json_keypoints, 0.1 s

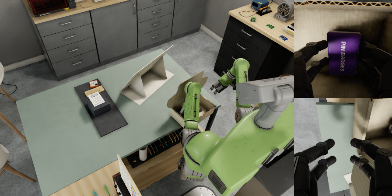R 511 -373 987, 26 25 -93, -11 97 23, 28, tips 18 -22 147, 18 21 147, -18 22 146, -18 -22 147. L 489 -141 895, 1 -7 -100, -12 99 -7, 53, tips 19 34 147, 18 -34 146, -18 -34 147, -18 34 147. Base. Camera -147 569 2075, 57 -35 -75, -51 -86 1
{"right": {"points": [479.8, -402.9, 1098.5, 513.7, -395.7, 981.2, 508.6, -349.7, 992.2], "thumb": [18.5, -22.1, 146.8], "index": [18.4, 21.5, 146.5], "middle": [-18.4, 21.6, 146.4], "ring": [-18.4, -21.7, 146.5]}, "left": {"points": [488.3, -132.9, 1014.9, 484.6, -105.5, 892.6, 493.6, -177.4, 897.8], "thumb": [18.6, 34.5, 146.6], "index": [18.4, -34.2, 146.2], "middle": [-18.4, -34.4, 146.5], "ring": [-18.4, 34.3, 146.6]}, "base": [0.0, 0.0, 0.000]}

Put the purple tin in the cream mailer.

{"right": {"points": [480.0, -403.3, 1098.3, 513.9, -396.4, 980.9, 508.8, -350.0, 991.9], "thumb": [18.5, -22.3, 146.9], "index": [18.4, 21.8, 146.6], "middle": [-18.4, 22.0, 146.5], "ring": [-18.4, -22.1, 146.6]}, "left": {"points": [488.6, -132.5, 1003.1, 486.1, -112.6, 881.3, 493.3, -169.7, 885.5], "thumb": [18.5, 24.5, 144.5], "index": [18.4, -19.2, 143.2], "middle": [-18.4, -19.4, 143.5], "ring": [-18.4, 18.3, 143.6]}, "base": [0.0, -0.1, 0.000]}
